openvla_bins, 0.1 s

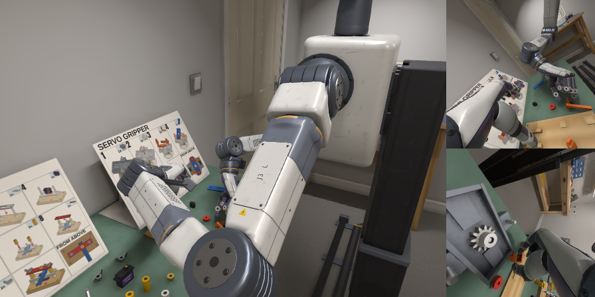R -2 218 915, -53 85 4, 70 46 -54, 12, tips 15 28 125, 15 66 126, 6 43 74, -9 40 66, -21 39 59. L -121 124 820, 10 68 72, -20 73 -66, 96, tips 15 12 123, 21 -106 124, 4 -106 125, -13 -107 122, -28 -104 102. Base. Camera 596, -1 -92 -39

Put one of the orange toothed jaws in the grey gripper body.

128 131 129 128 128 128 31 128 128 128 128 128 128 128 128 128 128 128 128 128 128 128 128 128 128 128 128 128 255 128 128 128 128 128 128 128 128 128 128 128 128 128 128 128 128 128 128
